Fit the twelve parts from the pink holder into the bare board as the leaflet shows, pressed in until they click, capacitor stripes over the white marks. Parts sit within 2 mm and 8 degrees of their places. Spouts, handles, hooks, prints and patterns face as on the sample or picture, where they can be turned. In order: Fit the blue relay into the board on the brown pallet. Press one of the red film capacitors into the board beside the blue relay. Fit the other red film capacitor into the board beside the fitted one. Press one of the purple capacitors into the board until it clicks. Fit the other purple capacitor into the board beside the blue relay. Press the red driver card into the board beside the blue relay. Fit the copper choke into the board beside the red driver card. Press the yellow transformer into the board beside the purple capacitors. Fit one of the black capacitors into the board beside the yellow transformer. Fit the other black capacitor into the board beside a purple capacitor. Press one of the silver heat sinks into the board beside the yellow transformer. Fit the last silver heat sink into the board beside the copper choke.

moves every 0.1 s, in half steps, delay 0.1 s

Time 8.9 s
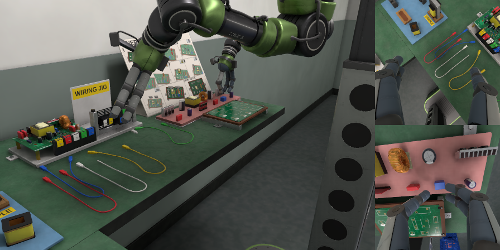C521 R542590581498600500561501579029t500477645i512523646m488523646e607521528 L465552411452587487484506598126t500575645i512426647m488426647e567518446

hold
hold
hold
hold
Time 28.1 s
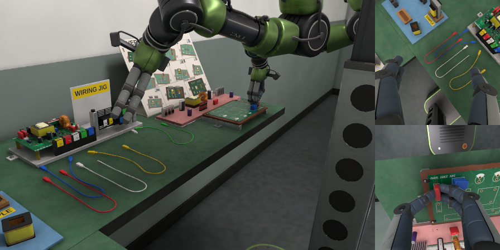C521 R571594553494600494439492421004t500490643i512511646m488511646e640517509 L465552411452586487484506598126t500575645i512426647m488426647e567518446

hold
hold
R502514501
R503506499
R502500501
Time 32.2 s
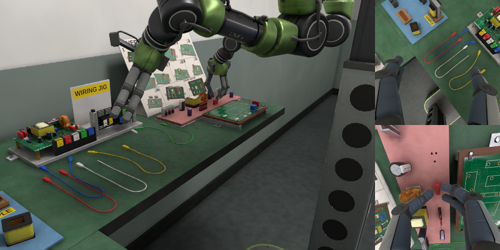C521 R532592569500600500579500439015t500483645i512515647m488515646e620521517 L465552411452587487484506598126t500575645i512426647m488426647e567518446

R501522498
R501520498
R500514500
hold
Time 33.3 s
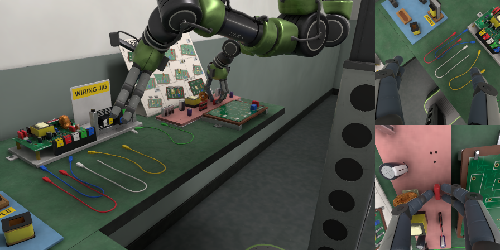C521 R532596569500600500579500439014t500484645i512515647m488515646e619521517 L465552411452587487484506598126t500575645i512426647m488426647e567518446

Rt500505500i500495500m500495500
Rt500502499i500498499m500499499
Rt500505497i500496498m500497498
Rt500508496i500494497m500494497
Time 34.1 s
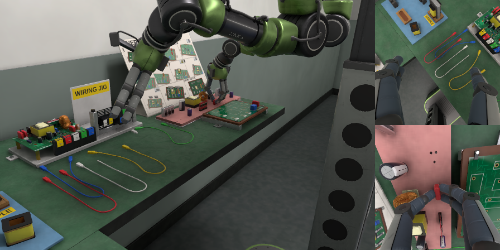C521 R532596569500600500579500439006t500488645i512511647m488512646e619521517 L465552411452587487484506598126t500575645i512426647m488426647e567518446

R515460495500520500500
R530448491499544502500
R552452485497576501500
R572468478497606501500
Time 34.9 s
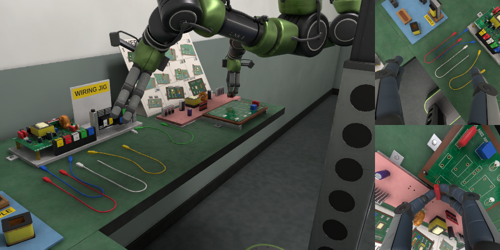C521 R549587564497600497503497400006t500488645i512511647m488512646e628520514 L465552411452587487484506598126t500575645i512426647m488426647e567518446

R571506480495610496500
R556512484495584496500
R534514490497552497500
R518512494
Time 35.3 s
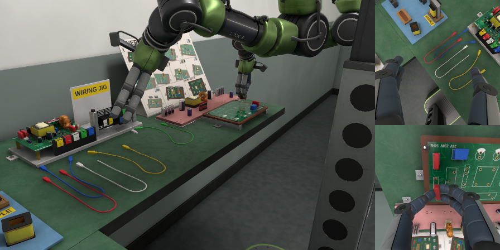C521 R560588561496600497444495417006t500488645i512511647m488512646e630520513 L465552411452587487484506598126t500575645i512426647m488426647e567518446

R505508498
R501504498498502499500
hold
hold
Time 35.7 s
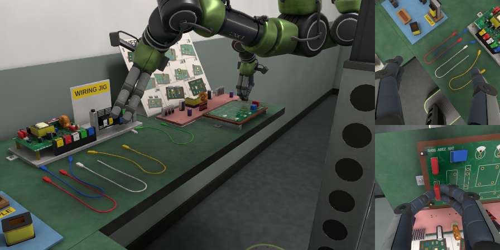C521 R561590561497600496438495421006t500488645i512511647m488512646e630520513 L465552411452587487484506598126t500575645i512426647m488426647e567518446

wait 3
R502502501498502499500
R502504501498504499500
R500508500
R501512498498502499500
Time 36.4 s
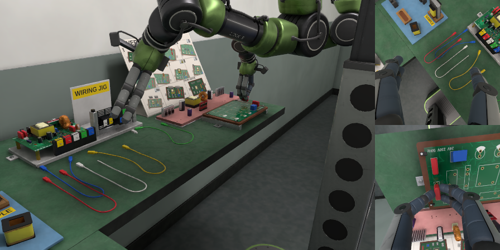C521 R561590561497600495438495422006t500488645i512511647m488512646e629520513 L465552411452587487484506598126t500575645i512426647m488426647e567518446

R501512498
R500512500
hold
hold
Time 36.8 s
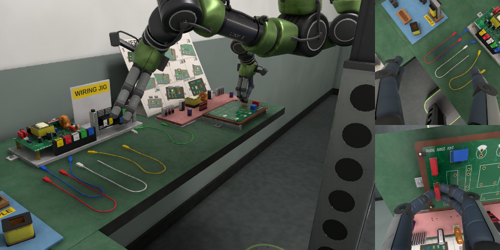C521 R561592560497600495437494423006t500488645i512511646m488512646e628520513 L465552411452587487484506598126t500575645i512426647m488426647e567518446

hold
R503508499t500509497i500491497m500491497
R502510501499500502500t500516493i500485494m500485494
R504516502t500522488i500480490m500480491
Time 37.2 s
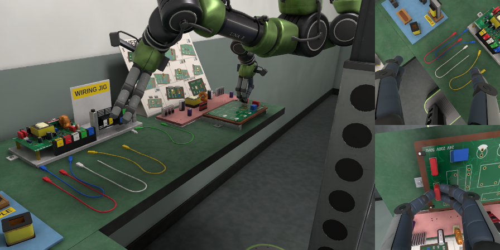C521 R561592560497600495437494423006t500489644i512511646m488512646e628520513 L465552411452587487484506598126t500575645i512426647m488426647e567518446

R504520502497500503500
R504522500497500503500
R504524502495500502500
R504524502497500503500
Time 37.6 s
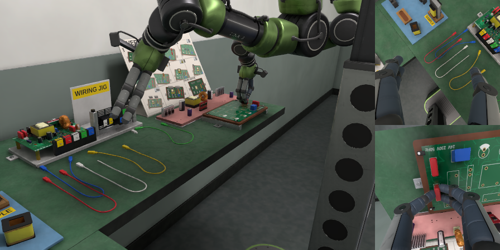C521 R561594561495600493437492423004t500490643i512511646m488511646e628520513 L465552411452587487484506598126t500575645i512426647m488426647e567518446

R504524502t500522489i500481492m500481492
R502524501497500501500
hold
hold
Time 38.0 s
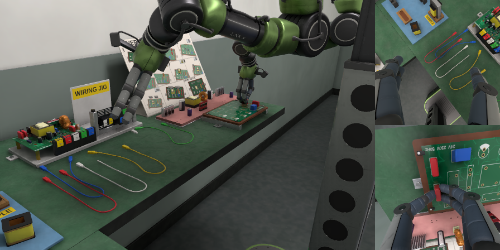C521 R561594561494599492437490423004t500490643i512511645m488512645e628520512 L465552411452587487484506598126t500575645i512426647m488426647e567518446

hold
R502514501
R503506499
R502500501
R502496501
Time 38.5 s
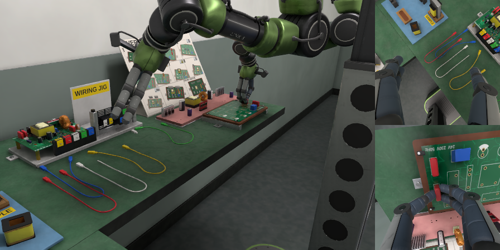C521 R561594561494599492437489423004t500490643i512511646m488512646e628520512 L465552411452587487484506598126t500575645i512426647m488426647e567518446

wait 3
Rt500517491i500485493m500485493
Rt500506497i500495498m500495498
Rt500499500i500501500m500501500
Rt500498500i500502500m500502500
Rt500497500i500503500m500503500
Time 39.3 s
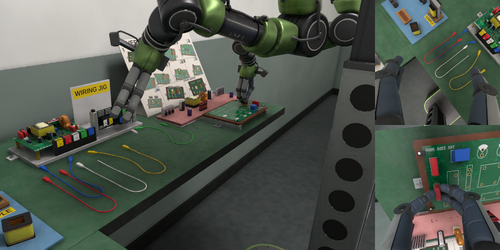C521 R561593561494599491437489423007t500489644i512512647m488513646e628520512 L465552411452587487484506598126t500575645i512426647m488426647e567518446

Rt500496500i500504500m500504500
Rt500494501i500505500m500504500
hold
Rt500496501i500502500
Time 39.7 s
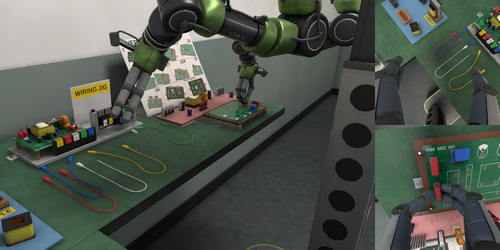C521 R561593561494599491437490423015t500485644i512517647m488517646e628520512 L465552411452587487484506598126t500575645i512426647m488426647e567518446

hold
R503496499
R503486499
R502476501
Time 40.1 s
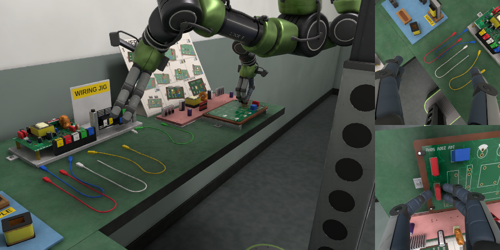C521 R561593561494599491437490423020t500481645i512519647m488518646e628520512 L465552411452587487484506598126t500575645i512426647m488426647e567518446

R499468508501502498500
R495466522501504498500
R486476559503512497500
R477486599507518494500
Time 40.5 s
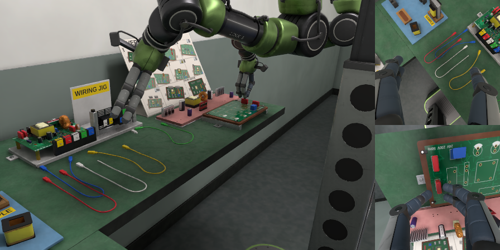C521 R561588563495600492436490424021t500481645i512519647m488519646e628520512 L465552411452587487484506598126t500575645i512426647m488426647e567518446

R468496634509526493500
R465500652510530491500
R469504637509526493500
R477510607509520495500
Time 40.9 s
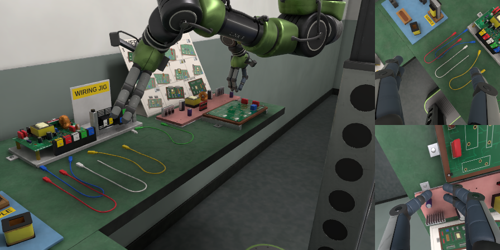C521 R556587585498600497425496434021t500481645i512519647m488519646e613521520 L465552411452587487484506598126t500575645i512426647m488426647e567518446

R487514562506512496500
R495514528
R500510506
hold
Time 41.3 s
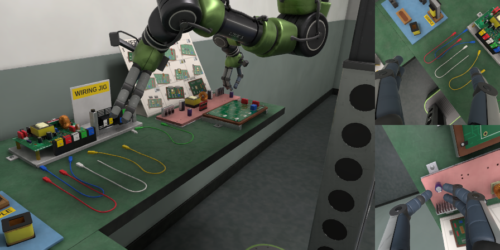C521 R553590596500600499420500439021t500481645i512519647m488519646e603520529 L465552411452587487484506598126t500575645i512426647m488426647e567518446

hold
hold
hold
R503506499
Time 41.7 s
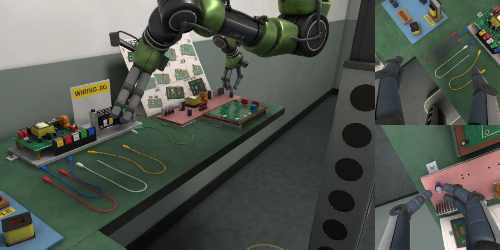C521 R553590596500600500420500439021t500481645i512519647m488519646e603520530 L465552411452587487484506598126t500575645i512426647m488426647e567518446

R503512499
R503520499
R503524499
R501522498
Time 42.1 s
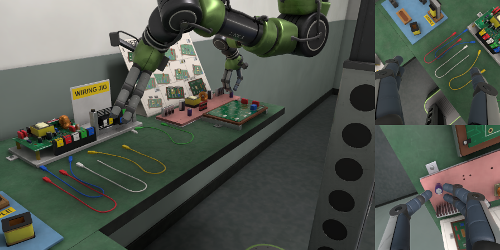C521 R553592596500600500420500439021t500481645i512519647m488519646e603520530 L465552411452587487484506598126t500575645i512426647m488426647e567518446

R501518498
hold
R503504499
hold
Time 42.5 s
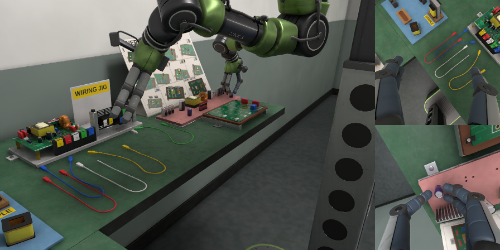C521 R553595596500600500420500439021t500481645i512519647m488519646e602520530 L465552411452587487484506598126t500575645i512426647m488426647e567518446

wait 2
Rt500503500i500496500m500496500
Rt500504500i500495500m500495500
Ri500495500
Rt500504500i500495500m500495500
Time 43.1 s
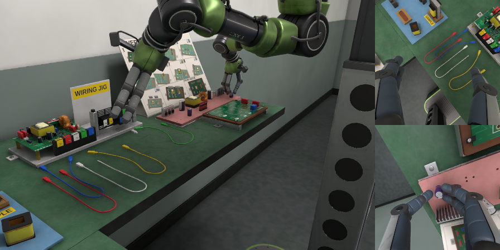C521 R553595596500600500420500439015t500483645i512515647m488515647e602520530 L465552411452587487484506598126t500575645i512426647m488426647e567518446

Rt500504500i500495500m500495500
Rt500504500i500495500m500495500
Rt500501500i500498500m500499500
Rt500503498i500497498m500497498
Rt500507497i500494497m500495497
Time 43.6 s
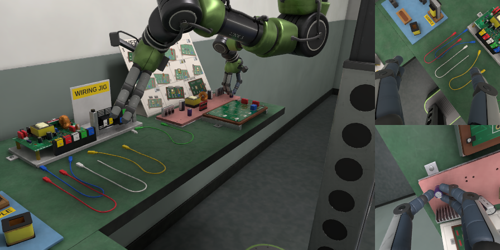C521 R553595596500600500420500439009t500486646i512512648m488512647e602520530 L465552411452587487484506598126t500575645i512426647m488426647e567518446

Rt500508496i500493497m500494497
R501496498
R501486498
R502472496501504503500
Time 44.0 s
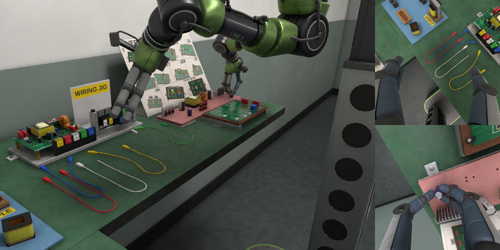C521 R553595596500600500420500439007t500487644i512511647m488511646e602520530 L465552411452587487484506598126t500575645i512426647m488426647e567518446

R502456484510520508500t500507498
R504448465517540516500
R504458439518570525500
R504476417515596532500
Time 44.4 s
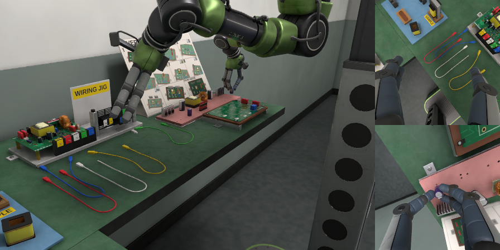C521 R553589594496600505415499447007t500487645i512511647m488511646e606521527 L465552411452587487484506598126t500575645i512426647m488426647e567518446

R505490405507612540500
R505494398501620546500
R506496396491622548500
R504496396482624549500
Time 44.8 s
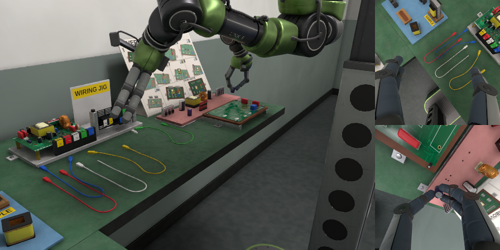C521 R553586580481596519402480504007t500487645i512511647m488511646e615521519 L465552411452587487484506598126t500575645i512426647m488426647e567518446

R503498398469622537500
R502500397458622524500
R499502398450622512500
R496504399449624503500
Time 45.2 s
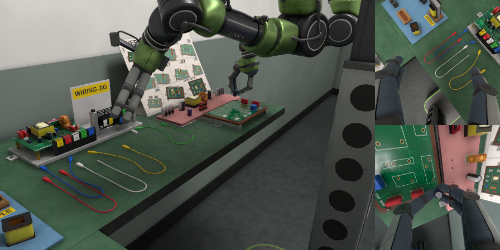C521 R553586563475594523436466569007t500487645i512511647m488511646e626520512 L465552411452587487484506598126t500575645i512426647m488426647e567518446

R496504399453626498500
R497504397461626495500
R500504396469628491500
R500502396476626490500
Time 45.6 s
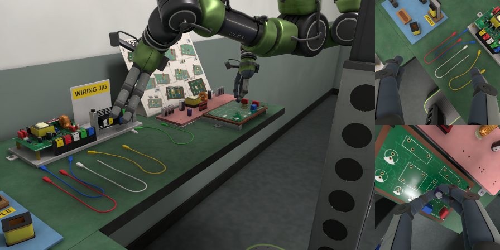C521 R553586545488599512502488599007t500487645i512511647m488511646e631519508 L465552411452587487484506598126t500575645i512426647m488426647e567518446

R499502404484618491500
R498502417490604494500
R497504440494576493500
R496506464496546494500
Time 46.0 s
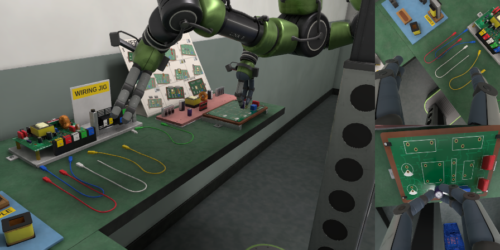C521 R553587529501600506565495576007t500487645i512511647m488511646e643516509 L465552411452587487484506598126t500575645i512426647m488426647e567518446

R497508481500522496500
R499508493
R501506498500502500500
hold
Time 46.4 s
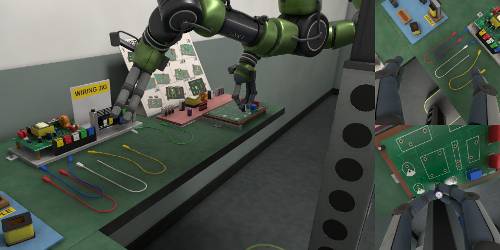C521 R553588524505600504579494561007t500487645i512511647m488511646e646515512 L465552411452587487484506598126t500575645i512426647m488426647e567518446

hold
hold
hold
hold
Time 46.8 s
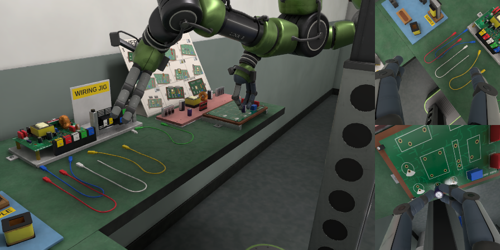C521 R553588524505600504579494561007t500487645i512511647m488511646e646515512 L465552411452587487484506598126t500575645i512426647m488426647e567518446

hold
R502502501498502504500
R503504503497504507500
R503508503
R502510501
R502512501
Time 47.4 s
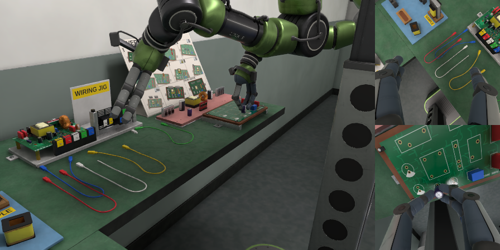C521 R553589525502600502580497560007t500487645i512511647m488511646e647515510 L465552411452587487484506598126t500575645i512426647m488426647e567518446

R502514501
hold
hold
R503506499
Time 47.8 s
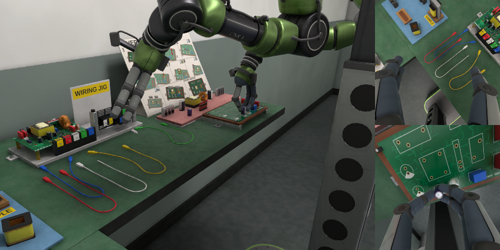C521 R553591525501600502580498559007t500487645i512511647m488511646e647515510 L465552411452587487484506598126t500575645i512426647m488426647e567518446

hold
hold
R503508499t500513495i500488495m500490497
R503510499501500498500t500521489i500482491m500484493
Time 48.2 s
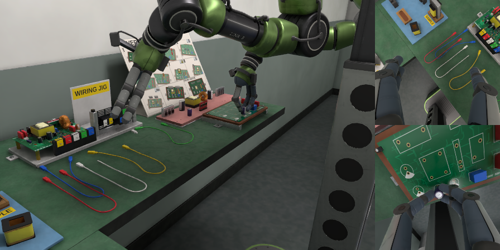C521 R553591525501600502580498559007t500487645i512511647m488511646e647515510 L465552411452587487484506598126t500575645i512426647m488426647e567518446

R501516498502500496500t500523488i500480490m500482492
R501520498m500482492
R500524500504500495500t500521489
R502528501
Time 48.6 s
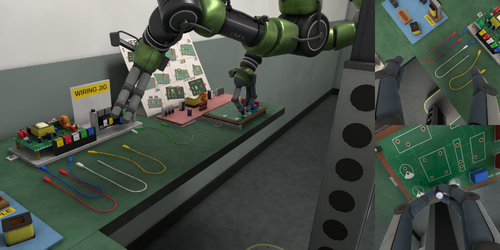C521 R553591524502600503580496559004t500489643i512511646m488510645e646515511 L465552411452587487484506598126t500575645i512426647m488426647e567518446

R503528499502500494500t500521489m500482492
R502528501
R502522501
hold
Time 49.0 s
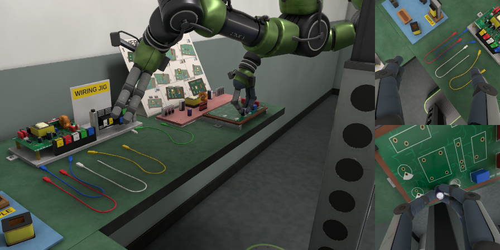C521 R552593524505600505580494559004t500490643i512511645m488511645e645516512 L465552411452586487484506598126t500575645i512426647m488426647e567518446

hold
R504514502
R504506502
R502500501
R502496501
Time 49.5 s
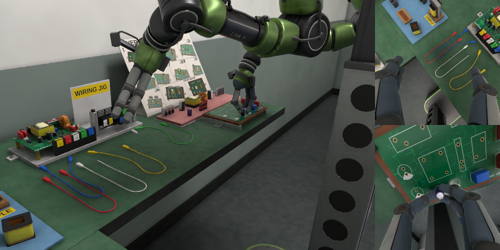C521 R552593524505600505580493559004t500490643i512512645m488511645e645516512 L465552411452587487484506598126t500575645i512426647m488426647e567518446

R502496501500500500500
hold
hold
R502502501t500519491i500482493m500484493
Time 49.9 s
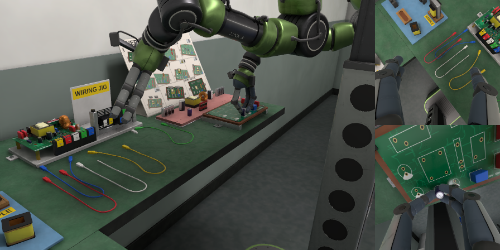C521 R553592524505600505580493559004t500490643i512511646m488510646e645516512 L465552411452587487484506598126t500575645i512426647m488426647e567518446

R502506501t500514494i500487495m500488495
Rt500510496i500489496m500491496
Rt500508497i500491497m500493497
Rt500506498i500493498m500494498
Rt500505498i500494498m500495498
Rt500504499i500495499m500496499
Rt500503499m500497499
Rt500502499i500498499m500498499
Rt500501500i500499500m500499500
Rt500499500i500501500m500501500
Rt500497500i500503500m500503500
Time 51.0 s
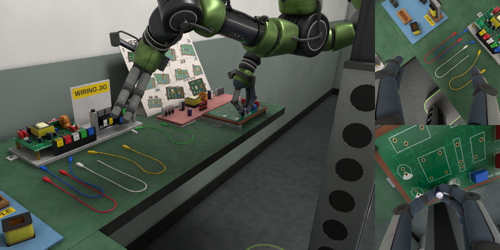C521 R553592524505600505580493559007t500488644i512512646m488511646e645516512 L465552411452587487484506598126t500575645i512426647m488426647e567518446

Rt500496500i500504500m500504500
Rt500494500i500507500m500508500
Rt500493501i500507500m500509500
Rt500496501i500505500m500506500
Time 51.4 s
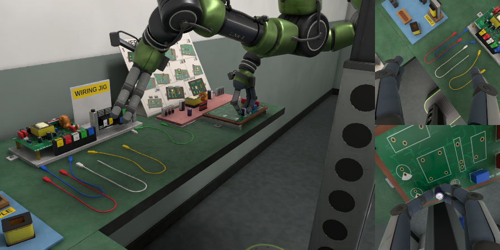C521 R553593524505600505580493559017t500483644i512517646m488516646e645516512 L465552411452587487484506598126t500575645i512426647m488426647e567518446

Rt500498501i500502500
Rt500499501m500500501
R501492498
R500480500
R496466500
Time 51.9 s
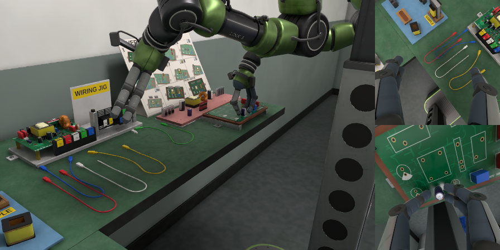C521 R553593524505600505580493559024t500479645i512520646m488521647e645516512 L465552411452587487484506598126t500575645i512426647m488426647e567518446

R488458502500498500500
R463460506499494502500
R426474512497488501500
R384490519495482502500
